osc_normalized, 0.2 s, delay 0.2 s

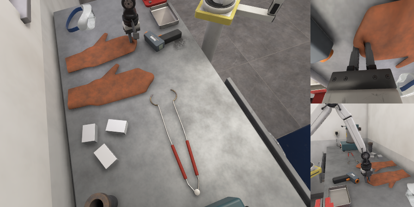R 341 -323 168, 8 -6 -100, 76 -65 10, 13. Camera 866 87 753, -38 -25 -89, -43 90 -7

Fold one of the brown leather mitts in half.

[0.015, -0.014, 0.145, 0.005, 0.003, 0.000, 0.80]
